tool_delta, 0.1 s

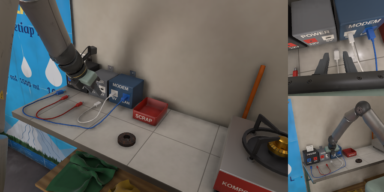R -161 392 728, 31 82 48, 83 0 -55, 33. Camera 464, 4 48 88, 100 -8 0

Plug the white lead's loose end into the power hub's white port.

R499500505500500500500
